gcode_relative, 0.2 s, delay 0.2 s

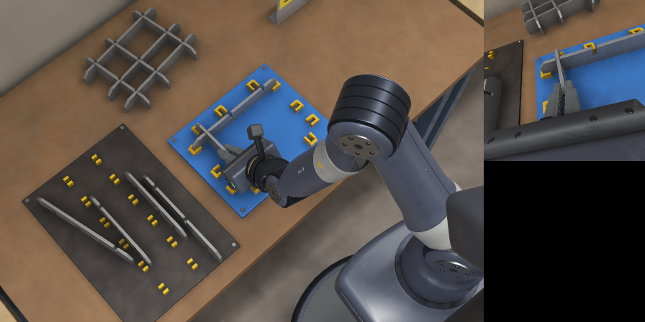R 488 212 896, 78 14 -61, 17 -99 0, 6. Base. Camera -59 516 2209, 35 -22 -91, -54 -84 -1

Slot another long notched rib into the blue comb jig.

G91 G1 X0.0 Y0.1 Z2.6 A0.0 B0.0 C0.0 S18.8
